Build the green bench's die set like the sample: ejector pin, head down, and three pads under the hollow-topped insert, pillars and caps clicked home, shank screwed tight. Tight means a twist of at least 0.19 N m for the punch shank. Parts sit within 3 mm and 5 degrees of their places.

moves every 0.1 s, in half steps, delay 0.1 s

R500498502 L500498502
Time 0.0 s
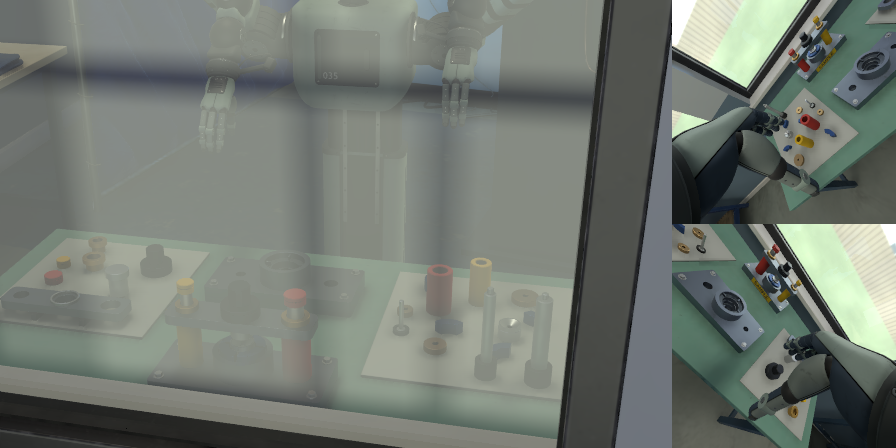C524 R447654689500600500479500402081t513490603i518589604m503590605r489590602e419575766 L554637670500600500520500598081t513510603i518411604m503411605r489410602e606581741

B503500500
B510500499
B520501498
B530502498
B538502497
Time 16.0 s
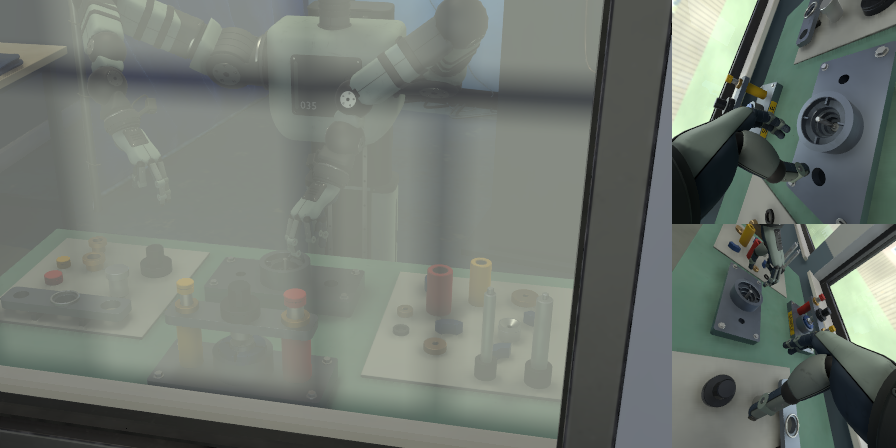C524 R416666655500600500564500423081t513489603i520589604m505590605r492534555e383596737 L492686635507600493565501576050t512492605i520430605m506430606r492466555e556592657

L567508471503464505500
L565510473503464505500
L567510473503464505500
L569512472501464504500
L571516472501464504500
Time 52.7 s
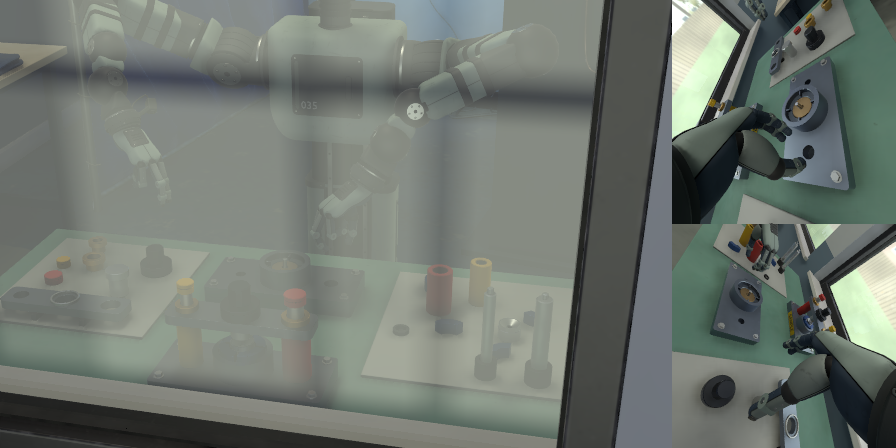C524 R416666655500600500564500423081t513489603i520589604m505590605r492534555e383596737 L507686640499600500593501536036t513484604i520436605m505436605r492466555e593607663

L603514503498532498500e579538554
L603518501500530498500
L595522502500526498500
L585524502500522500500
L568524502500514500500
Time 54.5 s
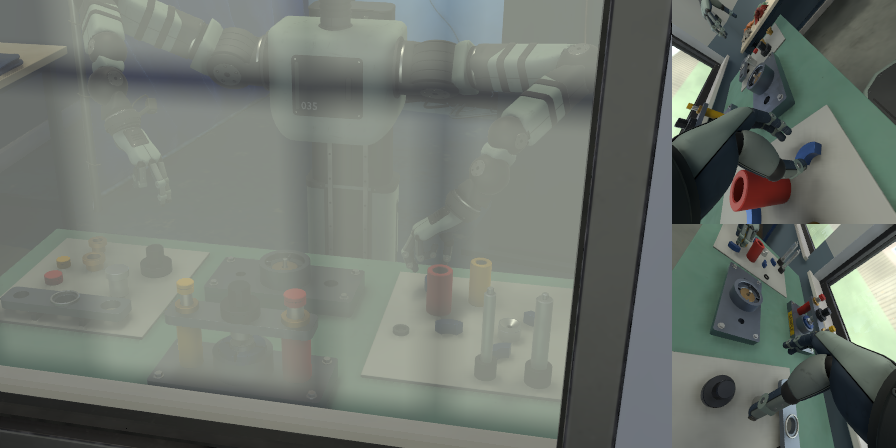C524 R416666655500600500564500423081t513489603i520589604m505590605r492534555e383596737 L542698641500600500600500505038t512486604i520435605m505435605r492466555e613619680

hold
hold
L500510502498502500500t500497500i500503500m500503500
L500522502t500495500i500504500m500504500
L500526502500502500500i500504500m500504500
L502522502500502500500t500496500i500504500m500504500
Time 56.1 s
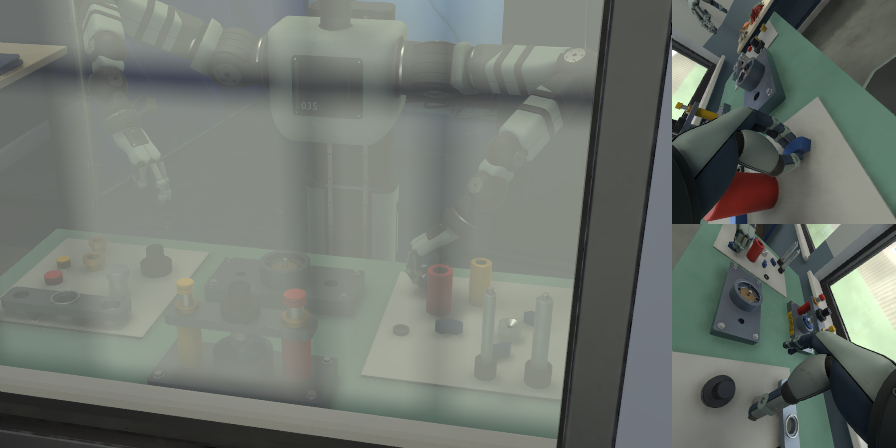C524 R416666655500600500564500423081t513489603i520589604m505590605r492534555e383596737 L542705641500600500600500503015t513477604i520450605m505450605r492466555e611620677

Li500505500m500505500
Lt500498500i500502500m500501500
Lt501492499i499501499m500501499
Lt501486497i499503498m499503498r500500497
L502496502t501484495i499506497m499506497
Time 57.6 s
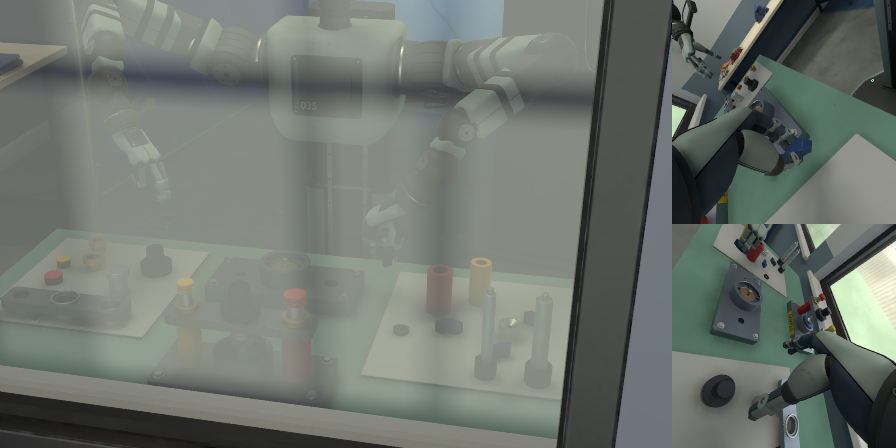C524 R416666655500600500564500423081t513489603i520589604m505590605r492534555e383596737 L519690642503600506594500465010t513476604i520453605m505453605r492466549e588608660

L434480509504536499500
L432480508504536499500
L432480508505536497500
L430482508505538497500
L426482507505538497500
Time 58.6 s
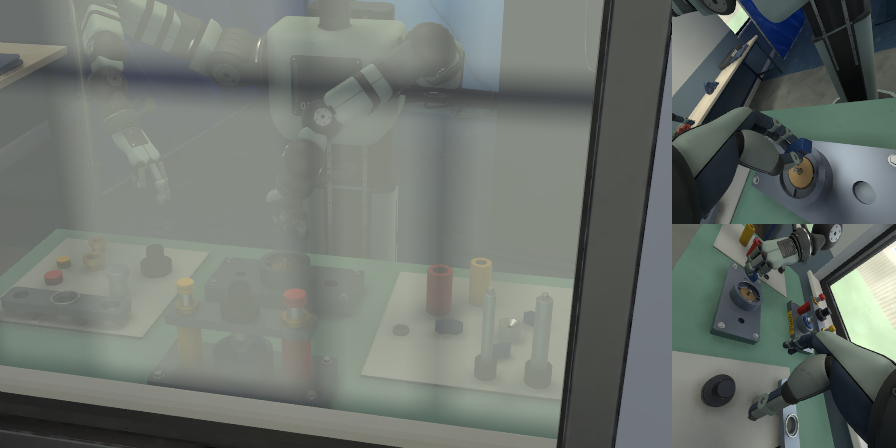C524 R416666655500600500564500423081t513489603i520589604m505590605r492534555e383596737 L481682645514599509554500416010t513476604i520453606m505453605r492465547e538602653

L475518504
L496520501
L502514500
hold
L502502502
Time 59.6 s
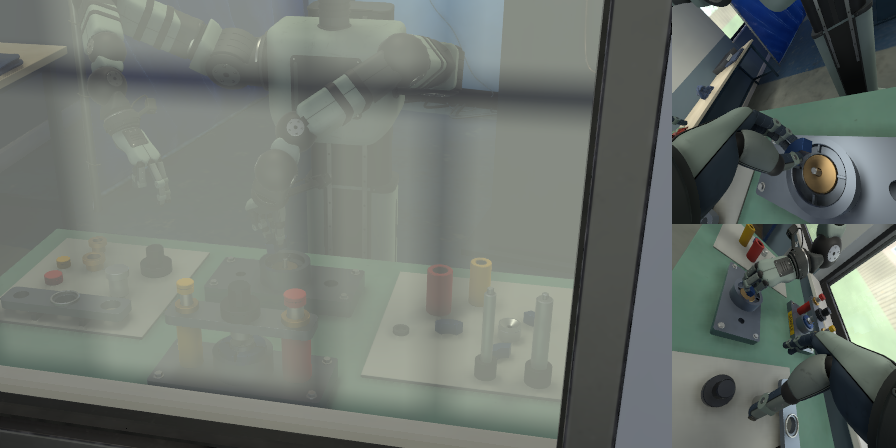C524 R416666655500600500564500423081t513489603i520589604m505590605r492534555e383596737 L474687646515599509551500414010t513476604i520453606m505453605r492465547e530607654

L504498503
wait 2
L504498503504502503500
L504500503505502505500
L502506502
L502510502502500502500
L502510502
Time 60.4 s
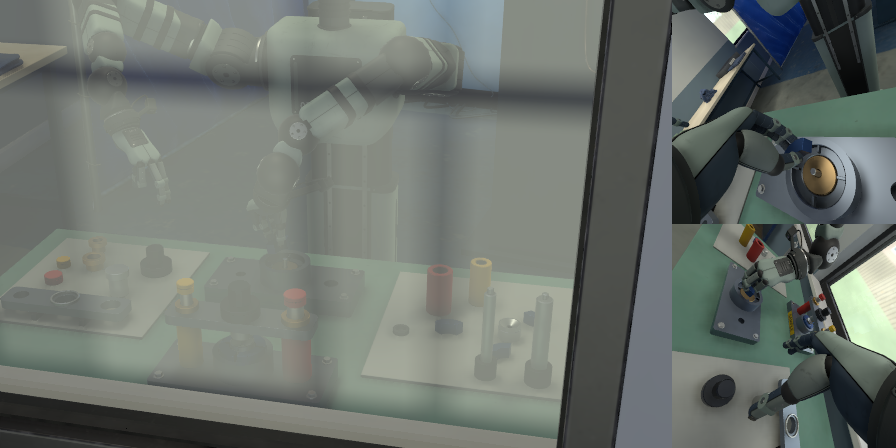C524 R416666655500600500564500423081t513489603i520589604m505590605r492534555e383596737 L474688646513599511551503414010t513476604i520453606m505453605r492465547e530609653

L504510503500502500500
L503508505500506500500
L503506505500508500500
L504504503
L504504503
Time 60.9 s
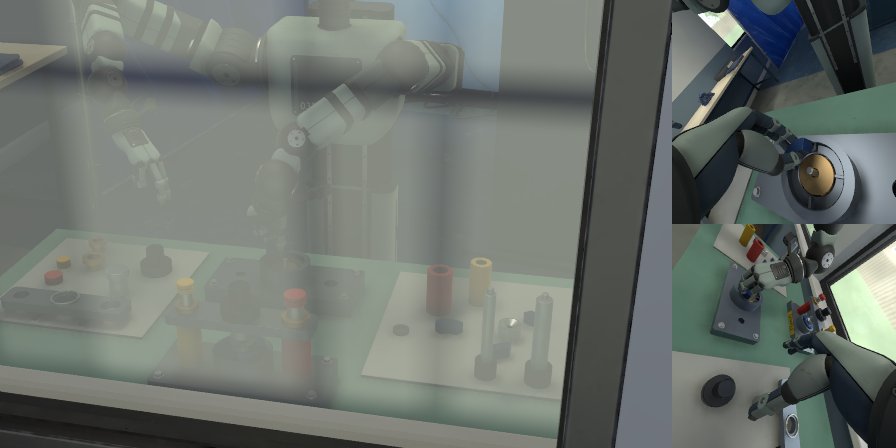C524 R416666655500600500564500423081t513489603i520589604m505590605r492534555e383596737 L474690646513599511547504412010t513476604i520453606m505453605r492465547e529610653

L502502502500496502500
L500500502500492502500
L500498500497488504500
L502498502495486507500
L506498503492492511500e534506489
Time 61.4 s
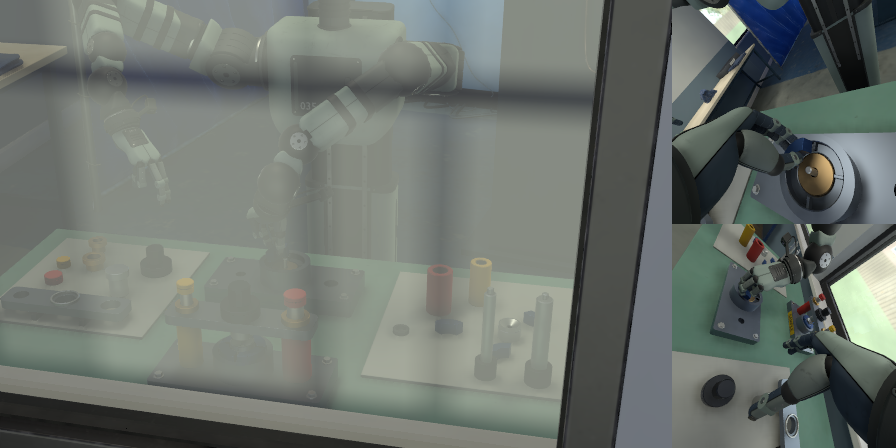C524 R416666655500600500564500423081t513489603i520589604m505590605r492534555e383596737 L474691646510599511553504415010t513476604i520453606m505453605r492465547e533610652

L508498503492498513500
L507500505492502515500
L505500507492504513500
L505500505495504509500
L506500503497504506500
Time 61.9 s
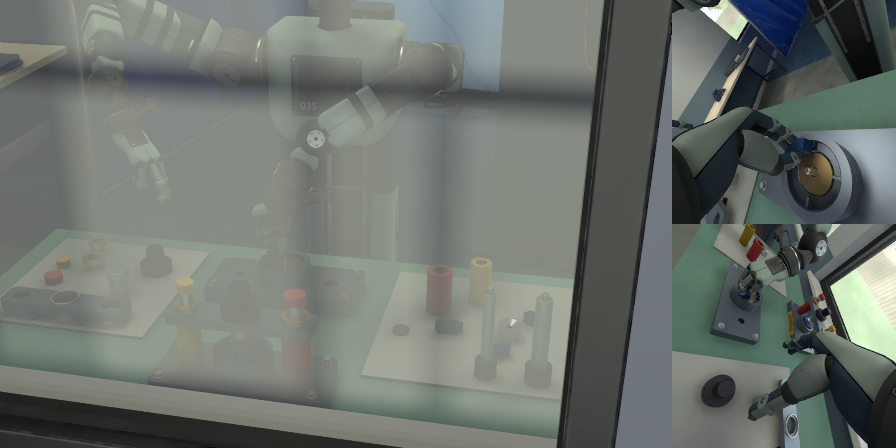C524 R416666655500600500564500423081t513489603i520589604m505590605r492534555e383596737 L475691647499600504553504415010t513476604i520453606m505453605r492465547e540610650

hold
hold
Lt501489497i499505498m499506497r500499500
Lt500496499i500502499m500502499
Lt500501500i500499500m500499500r500501500
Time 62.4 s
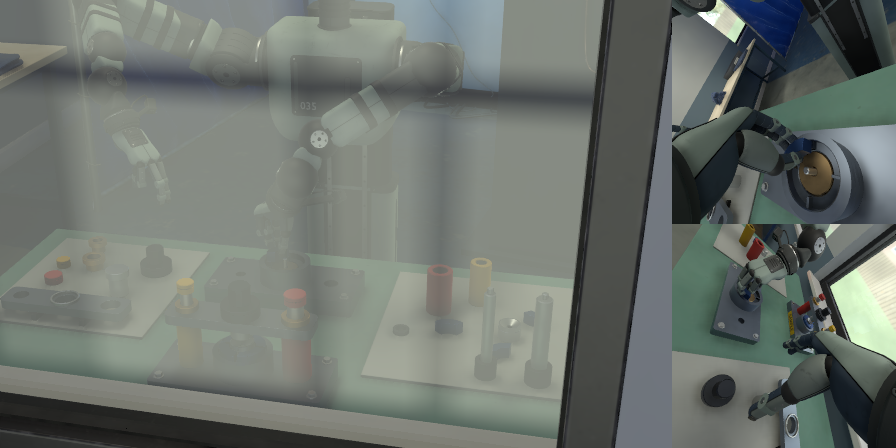C524 R416666655500600500564500423081t513489603i520589604m505590605r492534555e383596737 L475692647497600503551504414011t513476604i520453606m505453606r492464547e541610650

Lr500501500
Lt500501500i500499500m500499500
Li500499500m500499500
Lt500503500i500497500m500497500
Lt500504500i500492500m500492500r500501503
Lt500503500r500501505
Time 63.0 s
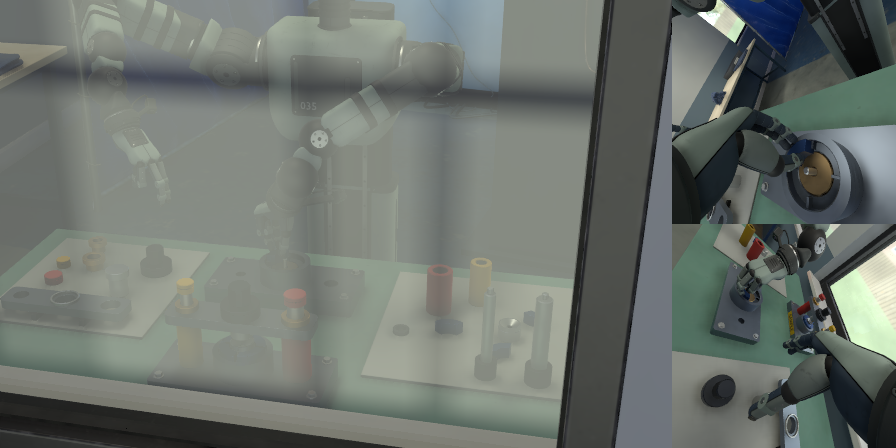C524 R416666655500600500564500423081t513489603i520589604m505590605r492534555e383596737 L475691647497600503551504414017t512479605i520450606m505450606r492465547e541610650

Lt501500500
Lt500498500r500500505
Lt500497500
hold
hold
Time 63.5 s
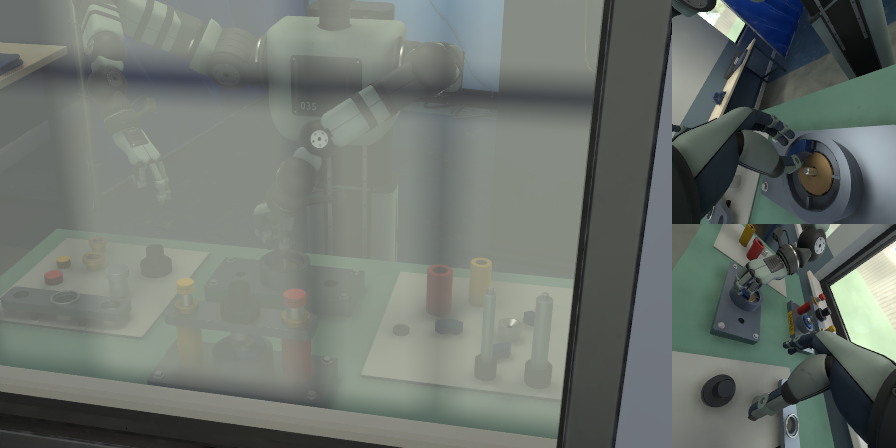C524 R416666655500600500564500423081t513489603i520589604m505590605r492534555e383596737 L475691647497600503551504414023t513479605i520444606m505444606r492466554e541610650

L502486502t500502500i500497500m500497500r500500501
L506472501500498500500t500506500i500493500m500493500
L527466492498488500500t500508500i500492500m500492500
L555466484498474500500
L581470473500460500500t500503500
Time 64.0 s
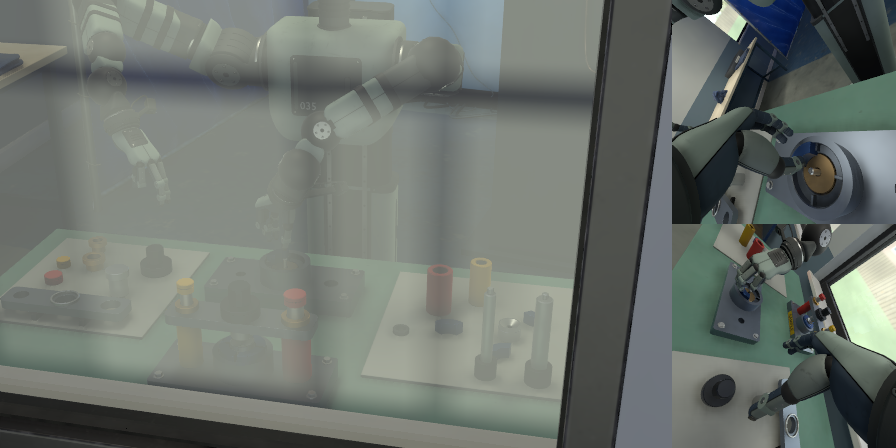C524 R416666655500600500564500423081t513489603i520589604m505590605r492534555e383596737 L477687646497600502555503416033t513483605i520438606m505438606r492466556e545607650

L596478465500450500500
L602484464500442500500
L602488464500438498500
L602490466500434498500
L598492466500432498500e610520546
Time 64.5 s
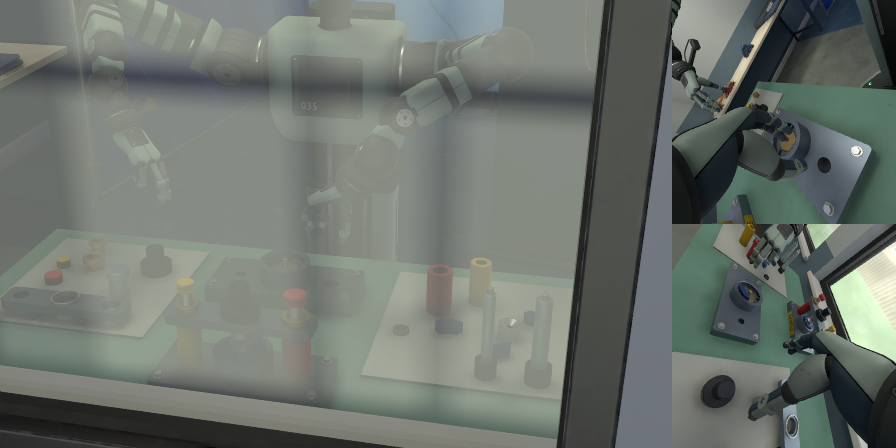C524 R416666655500600500564500423081t513489603i520589604m505590605r492534555e383597737 L504681636497600500590503456039t512486605i520435606m505435606r492466556e583605658

L596494467500432498500
L594496467500432498500
L593498469500432498500
L591500469500432500500
L591500469500432500500
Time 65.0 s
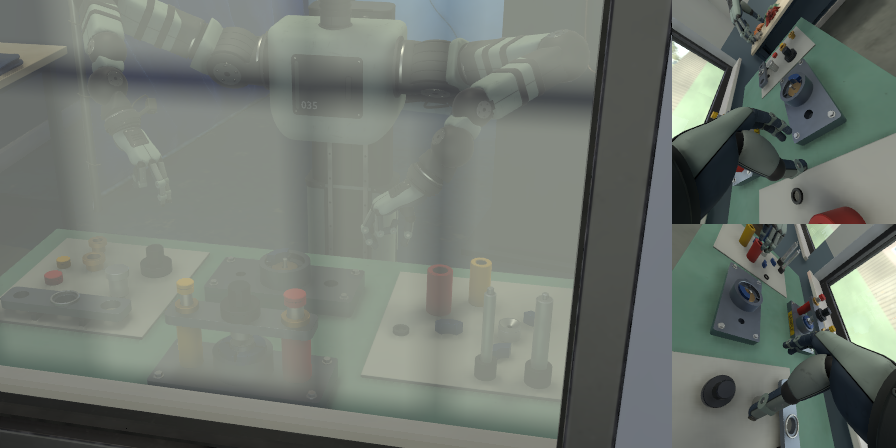C524 R416666655500600500564500423081t513489603i520589604m505590605r492534555e383596737 L527681629498600500599502513039t512486605i520435606m505435606r492466556e603610670

L593502469500432498500
L594504467500432498500
L596506467500432498500
L598508466500434498500
L598510466500436498500
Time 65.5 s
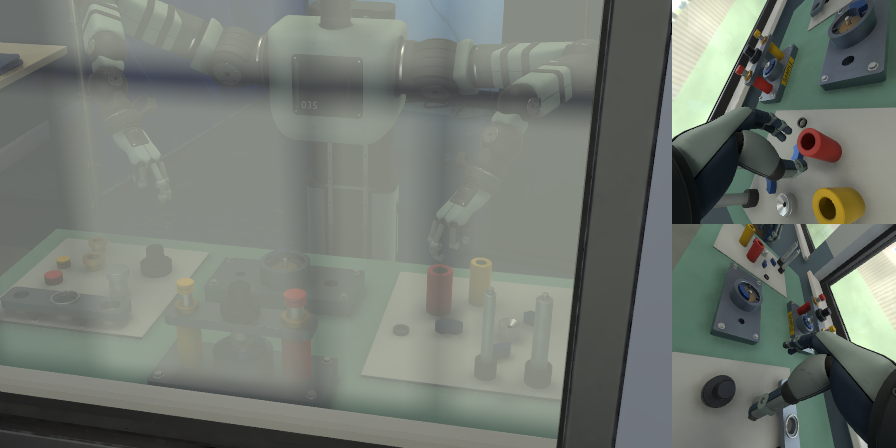C524 R416666655500600500564500423081t513489603i520589604m505590605r492534555e383596737 L552682620499600499572501570039t512486605i520435606m505435606r492466556e616619685

L598516466500440498500
L598522468500444500500
L589530470500454500500
L579534473500466498500
L557536480500482498500
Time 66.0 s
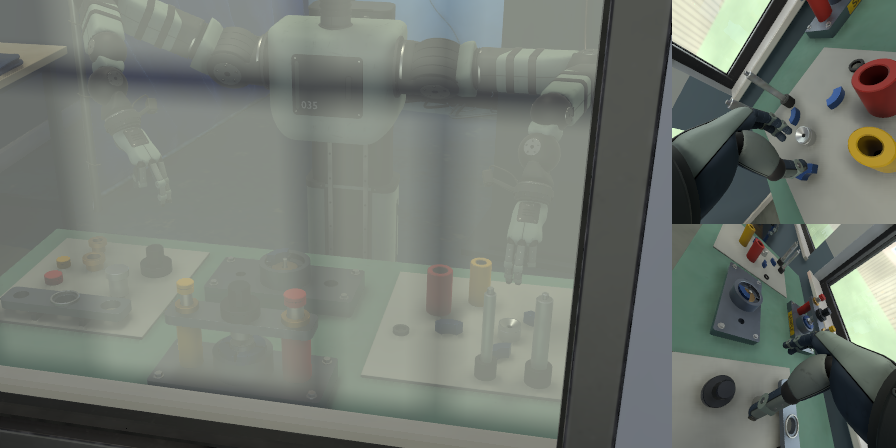C524 R416666655500600500564500423081t513489603i520589604m505590605r492534555e383596737 L580689610499600500523500597039t512486605i520435606m505435606r492466556e620625691

L538536487
L519532495
L506522501
L500512502
L500506502
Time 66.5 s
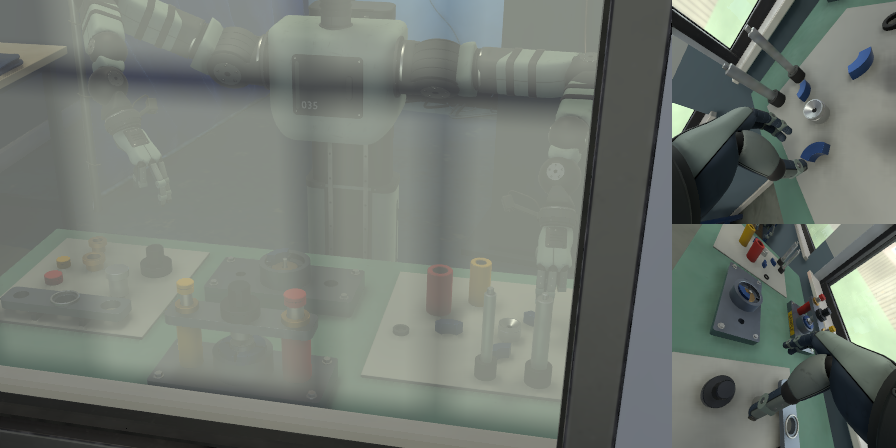C524 R416666655500600500564500423081t513489603i520589604m505590605r492534555e383596737 L587697607500600500518500598039t512486605i520435606m505435606r492466556e620626690

hold
hold
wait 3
L495498503
hold
hold
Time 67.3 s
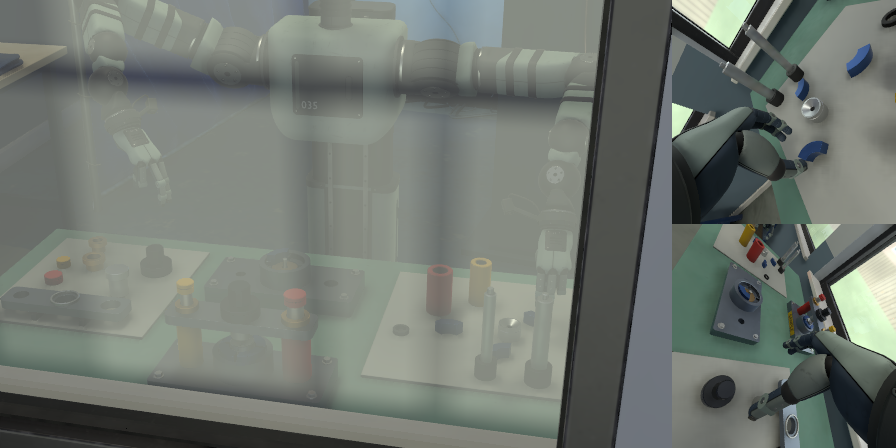C524 R416666655500600500564500423081t513489603i520589604m505590605r492534555e383596737 L587698607500600500518500598039t512486605i520435606m505435606r492466556e619626690

hold
L497510504t500495500i500504500m500504500
L497520504t500494500i500506500m500506500
L497524504500500502500t500494500i500506500m500506500
L497524504t500495500i500506500m500506500
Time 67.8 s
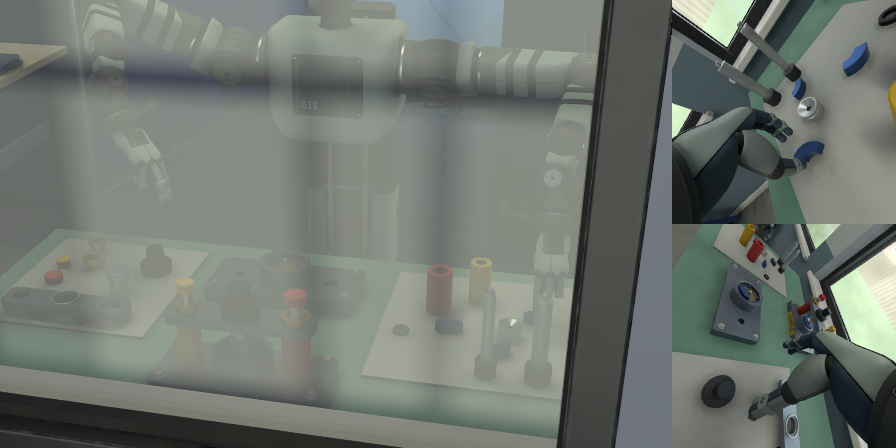C524 R416666655500600500564500423081t513489603i520589604m505590605r492534555e383596737 L586700608500600500518500598030t513482605i520439606m505439606r492466556e619626690

L497520504t500495500i500506500m500506500
L500514502t500495500i500506500m500506500
L500510502t500495500i499506500m500506500
L500506502t500495500i499507500m500506500
Lt500495500i500507500m500506500
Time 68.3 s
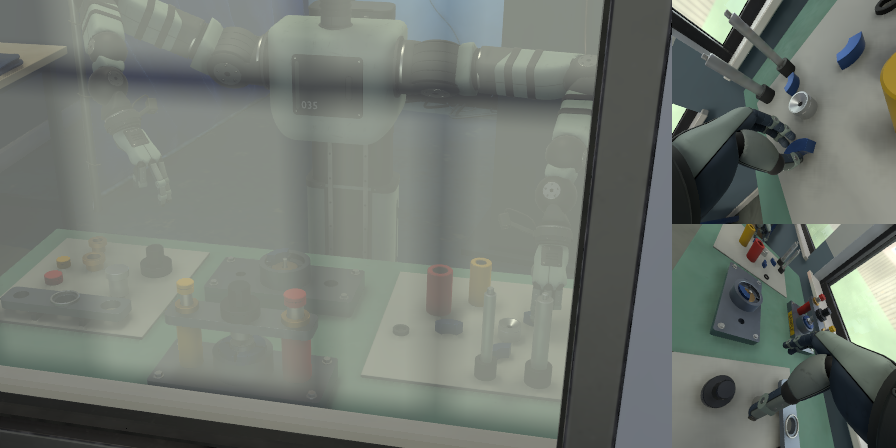C524 R416666655500600500564500423081t513489603i520589604m505590605r492534555e383596737 L586705608499600500518500598014t513475605i520448606m505448606r492466556e619626688

Lt500500499i500507499m500501499
Lt501493498i499503498m500504498
Lt501487496i499504498m499506497r500500498
Lt502482494i498506497m499507496
Lt502483495m499507497r500500497
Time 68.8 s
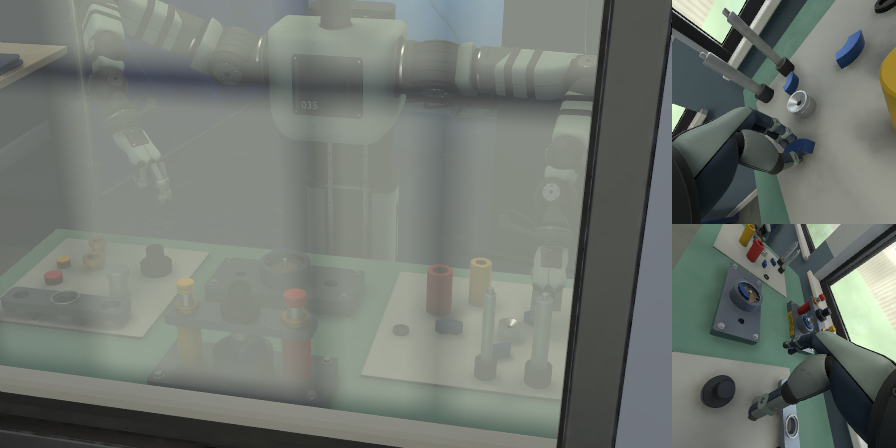C524 R416666655500600500564500423081t513489603i520589604m505590605r492534555e383596737 L586705608499600500518500598011t512475605i520452606m505451606r492466555e619626688

Lm500507497
Lt501485495r500500498
Li499508497r500500498
hold
L500496502r500500498
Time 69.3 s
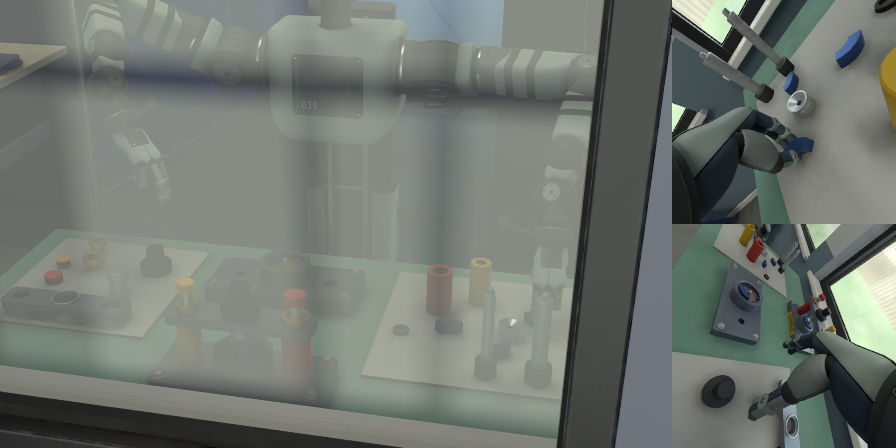C524 R416666655500600500564500423081t513489603i520589604m505590605r492534555e383596737 L586705608499600500518500598010t513473604i520451605m505450606r492466551e619626688

L499484504
L497470504500502500500r500500498
L487452506500504498500
L472436510500506498500
L449428515498510498500r500499499
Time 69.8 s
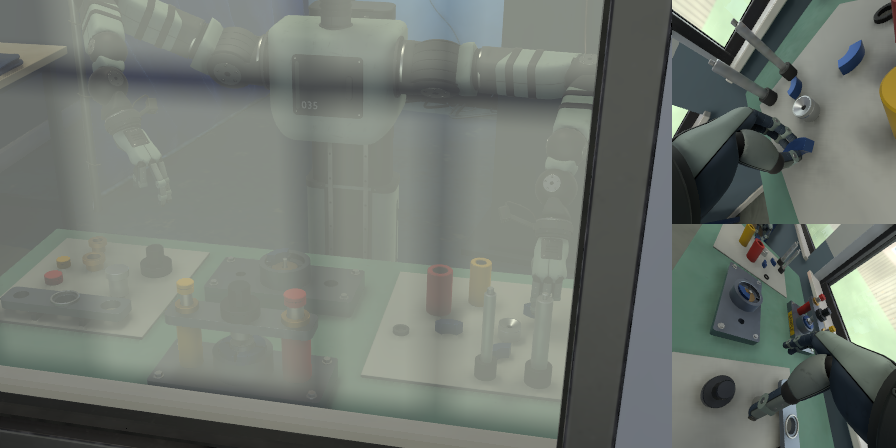C524 R416666655500600500564500423081t513489603i520589604m505590605r492534555e383596737 L584698608500600500520500598010t513473604i520451605m505450606r492466549e619625690

L428432522499512496500e492484485
L414442524499514496500e485472476
L405454527499516496500r499499499e479464467
L401460526499516496500
L399470530499518496500
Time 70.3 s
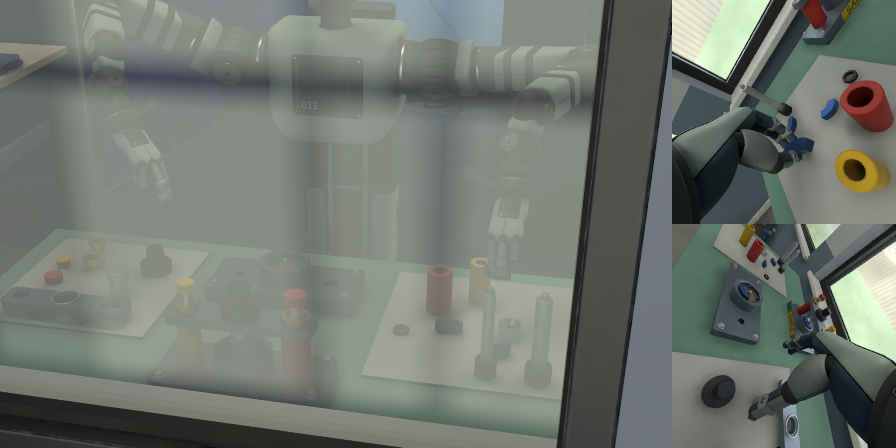C524 R416666655500600500564500423081t513489603i520589604m505590605r492534555e383596737 L566684613503600498531501595010t513473604i520451605m505450606r492465548e617620686

L397472529497518495500
L397476529496518497500
L397482529496518497500
L396486531497518495500
L394488531497518495500
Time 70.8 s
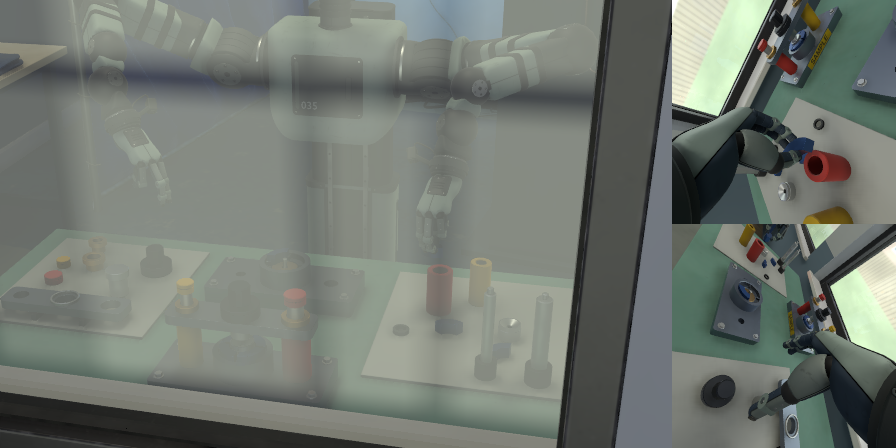C524 R416666655500600500564500423081t513489603i520589604m505590605r492534555e383596737 L536677620507600494548502588010t513473604i520451605m505450606r491464547e600604670

L396490531498520498500e416468451
L397492529496518497500e414474455
L396496531496518497500
L396498531496516497500
L398502532496516499500
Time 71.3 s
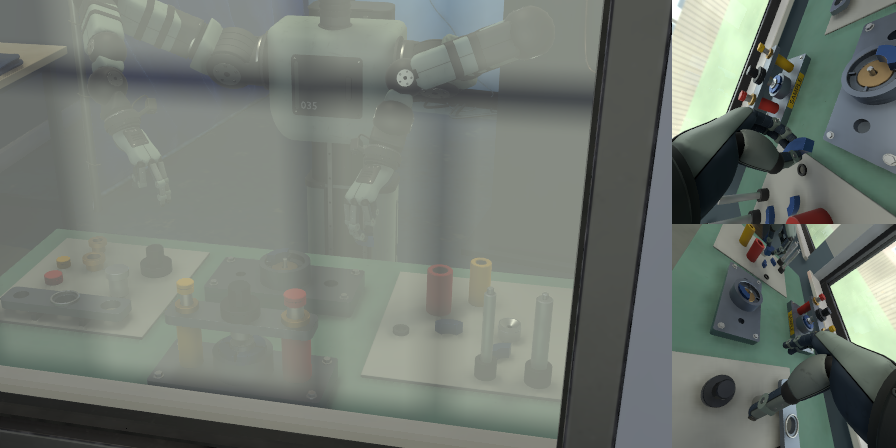C524 R416666655500600500564500423081t513489603i520589604m505590605r492534555e383596737 L508675627509599490562502579010t513473604i520451605m505450606r491464547e575595659

L399506530496514499500
L401510530498512500500e395502483
L407516529498510498500e401510486
L418522524498508500500
L441528520
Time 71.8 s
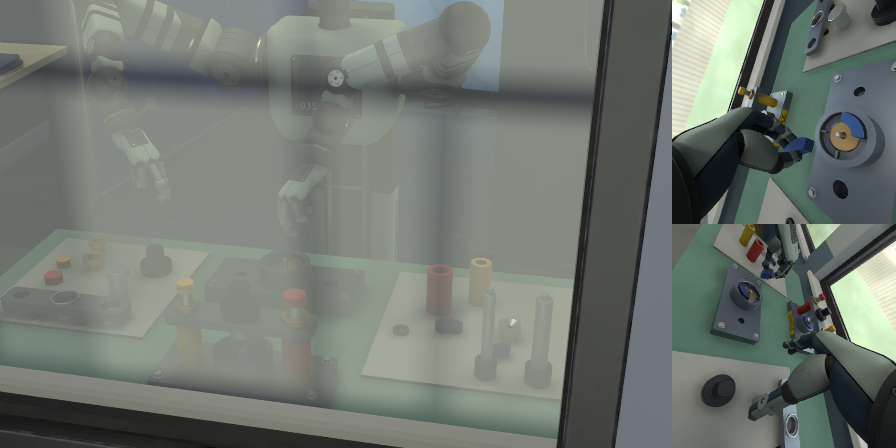C524 R416666655500600500564500423081t513489603i520589604m505590605r492534555e383596737 L481678634510599486570503571010t513473604i520451605m505450606r491464547e548595655

L462532515
L483528508
L498520502
L504512501
L504506503
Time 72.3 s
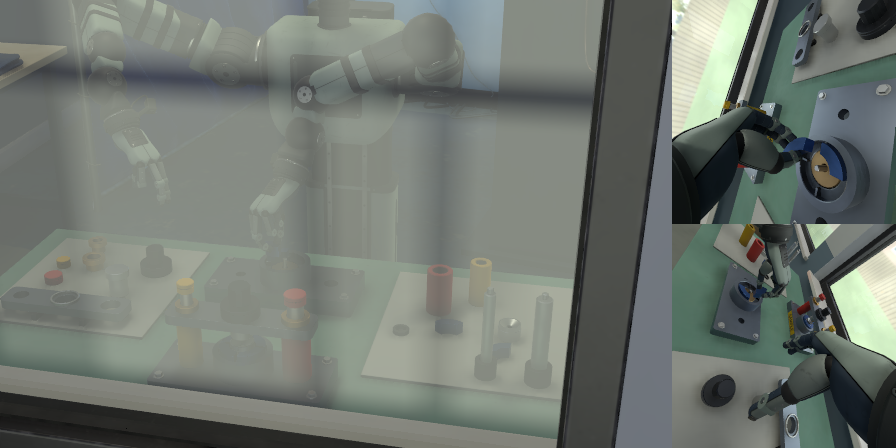C524 R416666655500600500564500423081t513489603i520589604m505590605r492534555e383596737 L473685636509599486571504570010t513473604i520451605m505450606r491464547e541599654

L502502502
hold
hold
hold
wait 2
L504498501
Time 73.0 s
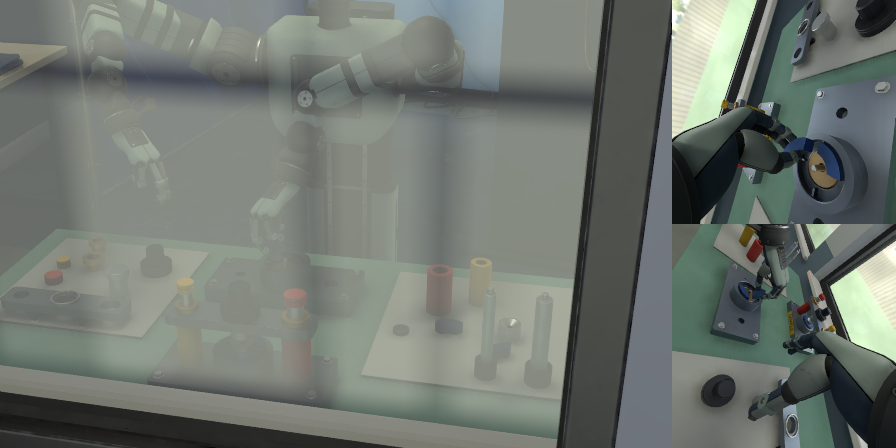C524 R416666655500600500564500423081t513489603i520589604m505590605r492534555e383596737 L473686636509599486571504570010t513473604i520451605m505450606r491464547e540600654

L506498501
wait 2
L502498502
hold
L500498502498502500500
L497500504498504500500
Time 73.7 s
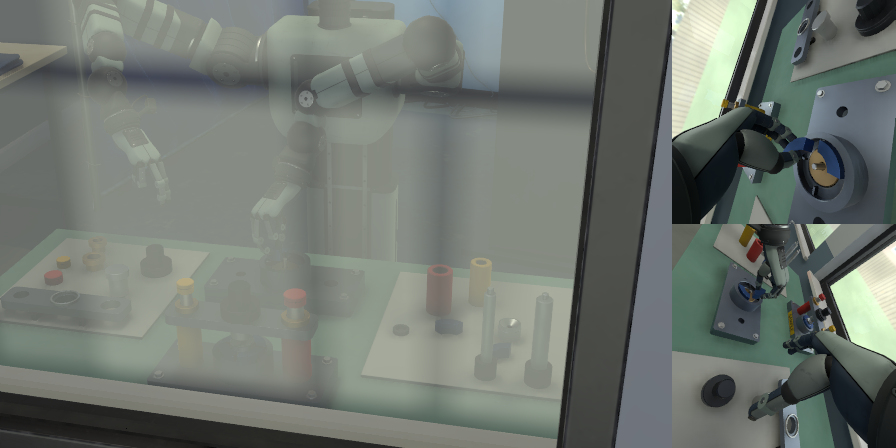C524 R416666655500600500564500423081t513489603i520589604m505590605r492534555e383596737 L473686636509599485571504570010t513473604i520451605m505450606r491464547e541600654

L499504504498504502500
L501506504
L502508502
L502510502
L502510500500496500500
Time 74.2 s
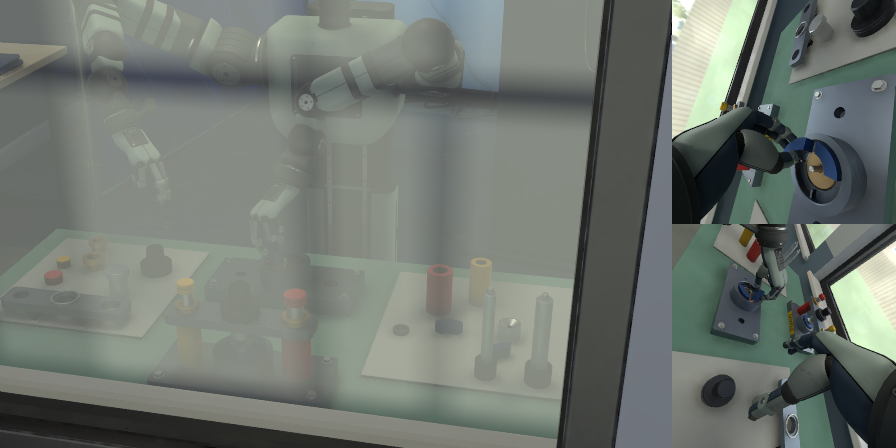C524 R416666655500600500564500423081t513489603i520589604m505590605r492534555e383596737 L473688636508598484573505569010t513473604i520451605m505450606r491464547e540601653

L504506501500494500500
L504504501498494500500
L502504500498496500500
L502504502500500500500
L500500502500508500500
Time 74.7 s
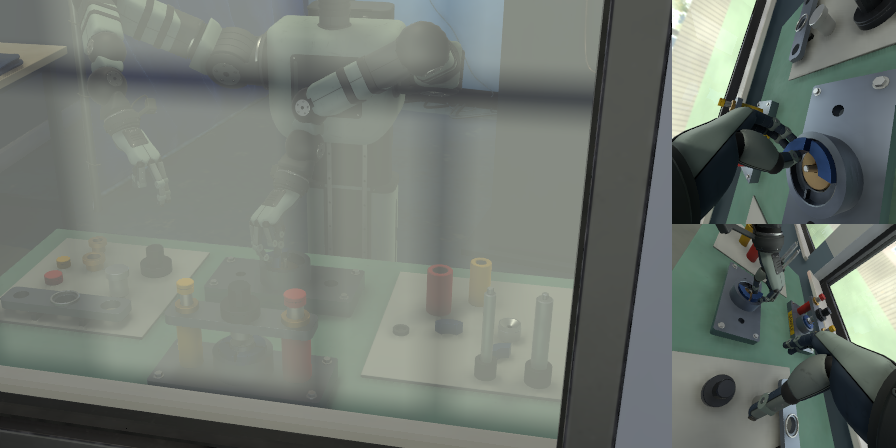C524 R416666655500600500564500423081t513489603i520589604m505590605r492534555e383596737 L473690636509598484570505571010t513473604i520451605m505450606r491464547e538602653

L500498502502512502500
L502498502505512505500
L502500500509510505500
L504500499513506508500
L505500497515500508500
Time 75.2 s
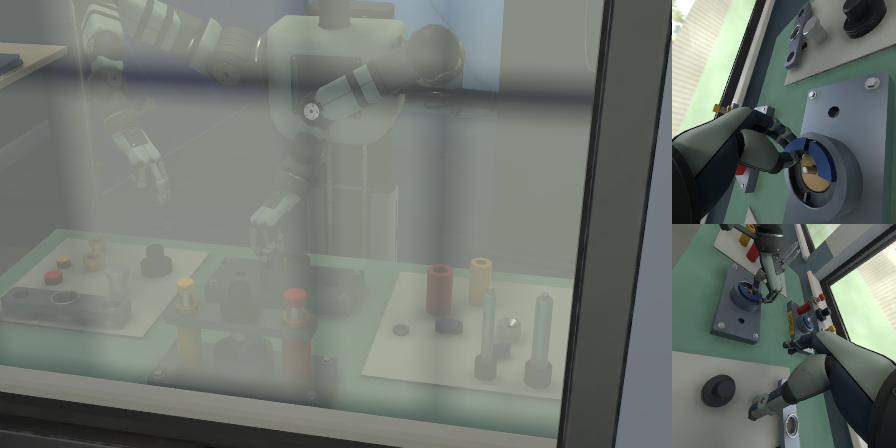C524 R416666655500600500564500423081t513489603i520589604m505590605r492534555e383596737 L472691636506599487576504565010t513473604i520451605m505450606r491464547e543603652

L505500497513496508500
L505498497511496508500
L504498499507496505500
L504500501
Le505510497
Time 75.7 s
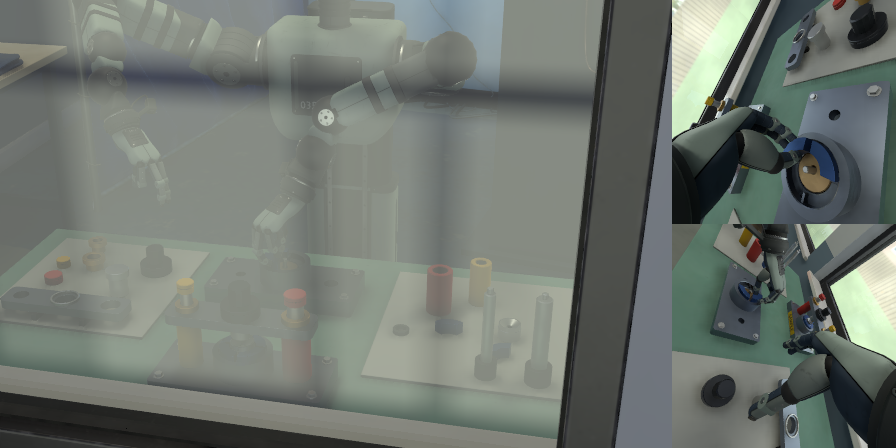C524 R416666655500600500564500423081t513489603i520589604m505590605r492534555e383596737 L473691635499600498574502567010t513473604i520451605m505450606r491464547e549606650

hold
hold
hold
Lt501492498i499504499m500504499
Lt499500500i500501500m500501500
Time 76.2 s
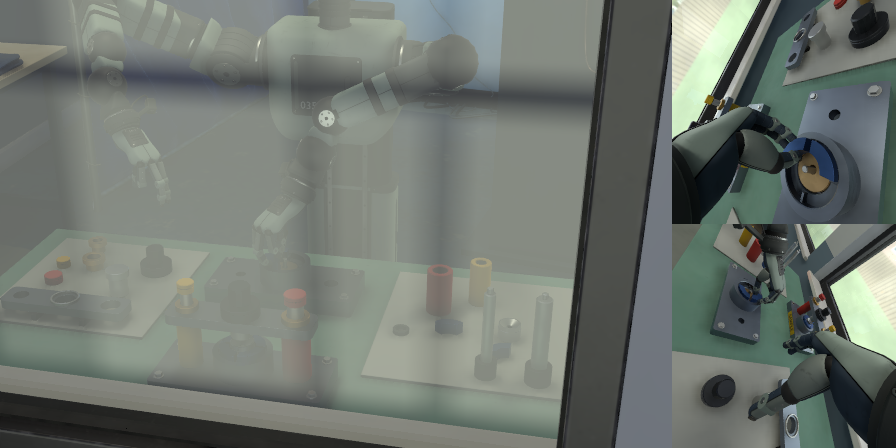C524 R416666655500600500564500423081t513489603i520589604m505590605r492534555e383596737 L473691635499600498574502567010t513474605i520451606m506450606r491464547e550607650

Lt500501500i500499500m500499500
hold
Lt500500499i500499500m500499500
Lt500501500i500498500m500499500
Lt500505500i500495500m500495500
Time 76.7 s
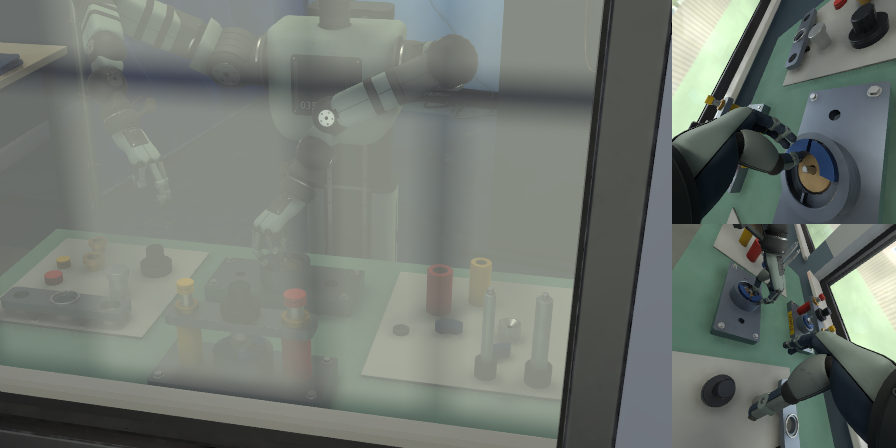C524 R416666655500600500564500423081t513489603i520589604m505590605r492534555e383596737 L473691635499600498574502567014t512475604i520449606m506449606r491464547e550607650

Lt500504500i500494499m500494499r500501504
Lt500502500i500495500
Lm500498500r500501505
Lr501501504
Lr501501504
